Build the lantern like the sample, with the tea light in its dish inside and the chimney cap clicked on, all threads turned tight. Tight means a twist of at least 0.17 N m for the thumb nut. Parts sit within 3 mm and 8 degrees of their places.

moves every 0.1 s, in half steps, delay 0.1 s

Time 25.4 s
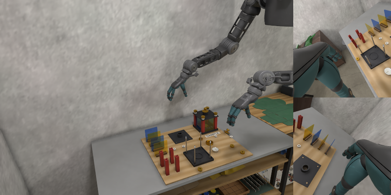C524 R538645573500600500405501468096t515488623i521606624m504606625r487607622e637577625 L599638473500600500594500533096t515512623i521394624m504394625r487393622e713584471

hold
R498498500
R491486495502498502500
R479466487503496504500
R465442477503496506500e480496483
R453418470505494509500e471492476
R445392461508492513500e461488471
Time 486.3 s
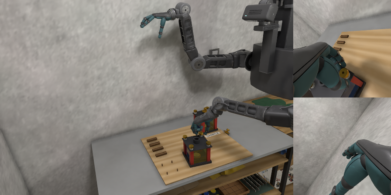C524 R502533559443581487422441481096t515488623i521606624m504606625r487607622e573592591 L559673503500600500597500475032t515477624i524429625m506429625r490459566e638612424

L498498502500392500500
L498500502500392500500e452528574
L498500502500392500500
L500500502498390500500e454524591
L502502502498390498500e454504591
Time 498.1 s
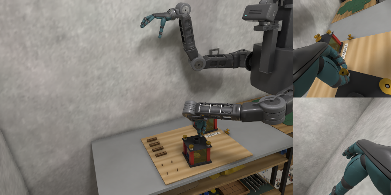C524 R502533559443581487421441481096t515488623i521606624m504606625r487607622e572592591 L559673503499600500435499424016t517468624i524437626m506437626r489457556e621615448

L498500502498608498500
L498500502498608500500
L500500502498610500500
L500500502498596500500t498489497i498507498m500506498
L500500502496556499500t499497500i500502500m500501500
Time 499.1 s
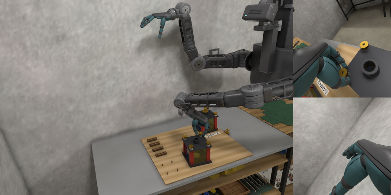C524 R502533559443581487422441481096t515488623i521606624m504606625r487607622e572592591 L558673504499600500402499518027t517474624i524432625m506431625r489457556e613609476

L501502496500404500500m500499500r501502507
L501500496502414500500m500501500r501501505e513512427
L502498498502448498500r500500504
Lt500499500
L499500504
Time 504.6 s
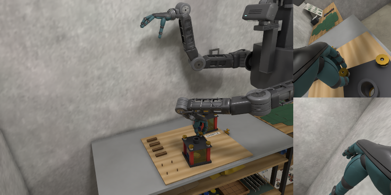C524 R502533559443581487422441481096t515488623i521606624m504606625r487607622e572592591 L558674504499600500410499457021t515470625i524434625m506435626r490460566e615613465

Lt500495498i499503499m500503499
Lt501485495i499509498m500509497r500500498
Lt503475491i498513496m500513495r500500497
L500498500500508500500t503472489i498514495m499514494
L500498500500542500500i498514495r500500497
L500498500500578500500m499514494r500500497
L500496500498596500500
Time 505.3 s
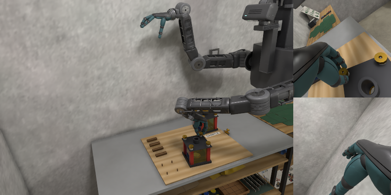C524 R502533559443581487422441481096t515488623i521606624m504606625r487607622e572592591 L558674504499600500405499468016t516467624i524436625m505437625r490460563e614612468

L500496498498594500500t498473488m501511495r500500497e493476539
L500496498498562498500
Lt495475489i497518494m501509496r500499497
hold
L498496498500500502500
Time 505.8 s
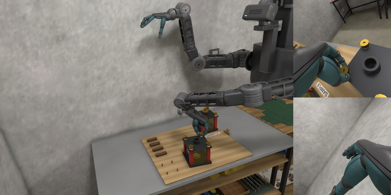C524 R502533559443581487421441481096t515488623i521606624m504606625r487607622e572592591 L559674504500600500404500528014t520465624i525432626m506440624r490459559e613609478

Lt494476490r500499498
hold
Lt493476490m500508496r500499499
Lt496482493i497515496m500506497
Lt498494498i499505499m500502499
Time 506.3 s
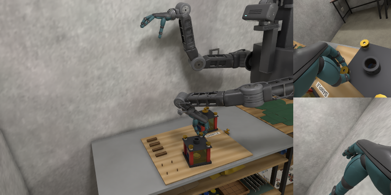C524 R502533559443581487421441481096t515488623i521606624m504606625r487607622e572592591 L559673504500600500404500528014t519465624i525433626m506440625r490458556e613609477

L496496498500498500500t501501500i500499500m500499500r500501500
Lt501503500i500497500m500497500
L498498498500496500500t500505500i500495500m500496500
Lt497512500i499492499m501490500r500501505
L500498498500496500500t496510500i499495499m501490499r500501507
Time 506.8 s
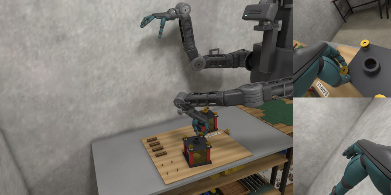C524 R502533559443581487422441481096t515488623i521606624m504606625r487607622e572592591 L559673504500600500404500526021t520468624i525429626m505436625r490459556e613609477

L500488500i499501499m502491499r500501507
L500476502t497502500i499504500m501498500r500500505e499480494
L503464504500498502500m500501501r500500503e498472484
L509458507500492502500r500500502e499472476
L519464512499484504500e500478466
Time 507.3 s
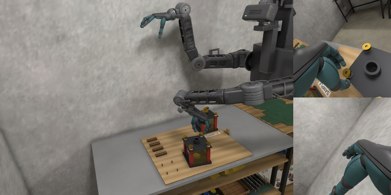C524 R502533559443581487422441481096t515488623i521606624m504606625r487607622e572592591 L559668504499600499403499524036t515478624i524427625m507427625r490460565e612605475

L528478518499478506500m500501500r500500501
L535496523501472508500
L541510527501466510500
L545518528501464510500
L547520530503464510500e515512447
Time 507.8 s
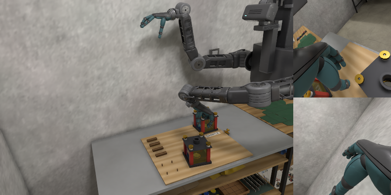C524 R502533559443581487422441481096t515488623i521606624m504606625r487607622e572592591 L566664509493600498400493503035t515478624i524428625m506428625r490460566e614603463

L545522530503462510500e514508453
L545522530503462510500
L545520530505464511500
L545520530505464511500
L545520530505464511500
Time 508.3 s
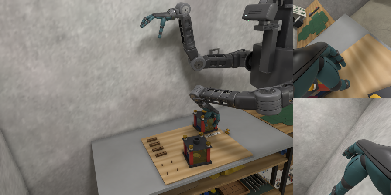C524 R502533559443581487422441481096t515488623i521606624m504606625r487607622e572592591 L577670517483598495406483470035t515478624i524428625m506428625r490460566e618606451

L545522530507464511500
L545520528509464511500e519506464
L545520528509464511500
L545520528506466513500
L545520530508466513500
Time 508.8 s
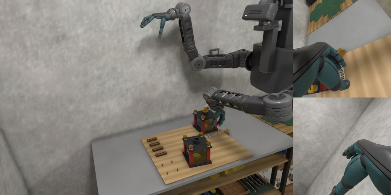C524 R502533559443581487422441481096t515488623i521606624m504606625r487607622e572592591 L588675525475597494424476440035t515478624i524428625m506428625r490460566e623609441

L545522530508464513500
L545522530509464511500
L545522530511466511500
L543520530512466514500
L545520528512466514500
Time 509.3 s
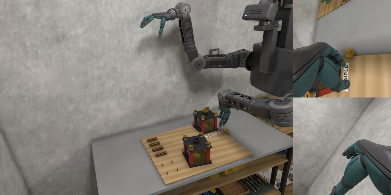C524 R502533559443581487422441481096t515488623i521606624m504606625r487607622e572592591 L600681533466593491449473418035t515478624i524428625m506428625r490460566e627612436

L547522530512466514500
L545522530512468514500
L545520530512468514500
L545520530514466514500
L542520532514468514500
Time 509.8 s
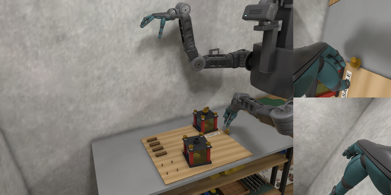C524 R502533559443581487421441481096t515488623i521606624m504606625r487607622e572592591 L611686541457590489480478405035t515478624i524428625m506428625r490460566e631622436

L539518527512472514500t500495499i500502499m500503499r500500499
L531514522513476512500t500500501i501500500m500501500r500501500e524558517
L522510515509482509500i500501500r500500501
L513506510505488507500t500502501i500500501r500500501
L505502507m500499500
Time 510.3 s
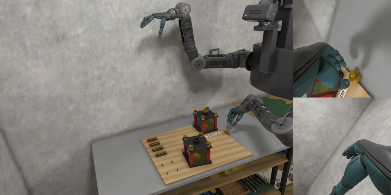C524 R502533559443581487421441481096t515488623i521606624m504606625r487607622e573592591 L620690547451586487505488401033t515477625i524429625m506429625r490460566e637639440

L502502502
hold
hold
L498508502498500500500
L495518505496498501500
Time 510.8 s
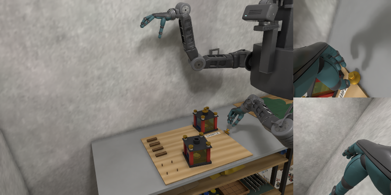C524 R502533559443581487422441481096t515488623i521606624m504606625r487607622e573592591 L621691548450585487508489401034t515478625i524429626m506429625r490460567e638641441

L491532505494498501500
L485540504494500501500
L482538500
L482530496500500502500
L489522494
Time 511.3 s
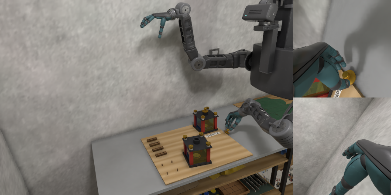C524 R502533559443581487422441481096t515488623i521606624m504606625r487607622e573592591 L617699549449584483508485401034t515478625i524429626m506428625r490460567e638643444

L494512497
L496504499
hold
hold
Lt500493499i500506499m500505500
hold
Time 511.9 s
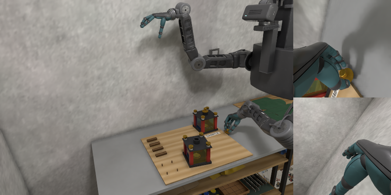C524 R502533559443581487422441481096t515488623i521606624m504606625r487607622e572592591 L616701548449584483509485401034t515478625i524429626m506428625r490460567e639644443

Lt500494500i500506500m500505500
Lt500496500i500504500m500505500
Lt500497500i500504500m500505500
Lt500496500i500505500m500505500
Lt500496500i500504500m500505500
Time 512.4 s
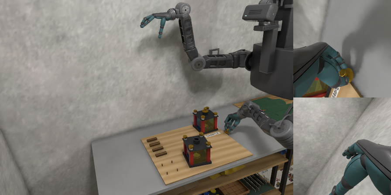C524 R502533559443581487422441481096t515488623i521606624m504606625r487607622e572592591 L616701548449584483509485401018t515470624i524437625m506436625r490460567e639644443

Lt500496500i500504500m500505500
Lt500499500i500501500m500501500
Lt500492498i499503499m500503498r500500498
Lt501486495i499505498m500506497r500500497
Lt502482493i498508497m499508496
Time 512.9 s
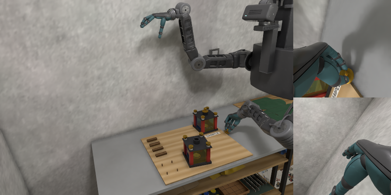C524 R502533559443581487422441481096t515488623i521606624m504606625r487607622e573592591 L616701548449584483509485401014t515468625i524440626m506439626r490460566e639644443

Lt501483494r500500497
Li498509497m499509496r500500497
Lt501487496i499508498m500508497
Lt500489497i499506498m500507497r500500497
hold
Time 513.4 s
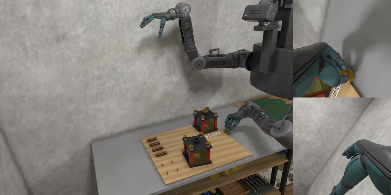C524 R502533559443581487422441481096t515488623i521606624m504606625r487607622e572592591 L616701548449584483509485401011t515466624i523441625m506439625r490460561e639644443

L500498500r500499497
L500488500r500499497
L500474500
L498456498e484476496
L493440493500498498500r500499499
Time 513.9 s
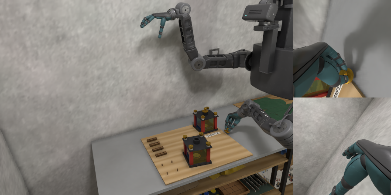C524 R502533559443581487422441481096t515488623i521606624m504606625r487607622e572592591 L616699548449584483509485401012t515467624i523441625m506439625r490459557e638643443

L480428483503498494500
L467428472503498492500t501487496r500499499
L449438457505496491500t501485495i499507498m500508497r500499499
L436450445508494487500t501484495
L428458436510492483500t501483494i499508497m500509496
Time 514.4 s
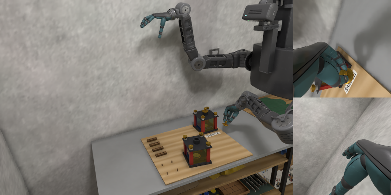C524 R502533559443581487422441481096t515488623i521606624m504606625r487607622e572592591 L610682542453587484510487401011t515467624i523441625m506439625r490458556e635632436

L422460433508492483500
L420462433508492483500
L422462433508490483500
L422462431508490483500
L422462433508492483500e511460477
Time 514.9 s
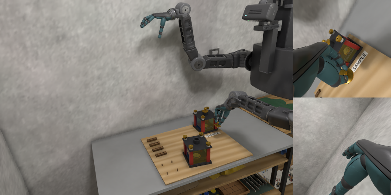C524 R502533559443581487422441481096t515488623i521606624m504606625r487607622e572592591 L590672525468594489516494401011t515466624i524442625m506439625r490457556e641618423

L422462433508492483500
L422462433508492483500
L422464433506492483500
L422464433506490483500
L424462434506490483500
